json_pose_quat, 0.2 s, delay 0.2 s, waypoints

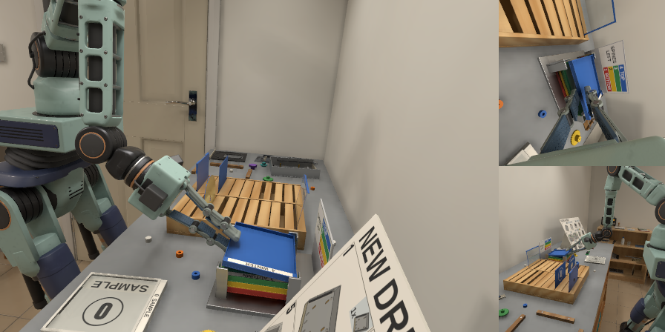R 536 -255 884, 83 1 -55, 55 1 83, 16. Base. Camera 628 -742 1178, -11 95 -29, 99 14 7
{"arm": {"position": [0.536, -0.255, 0.884], "rotation": [0.332, 0.617, 0.629, 0.335], "gripper": 0.016}, "base": [0.000, 0.000, 0.000]}

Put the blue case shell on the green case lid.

{"arm": {"position": [0.542, -0.254, 0.883], "rotation": [0.213, 0.666, 0.682, 0.213]}}
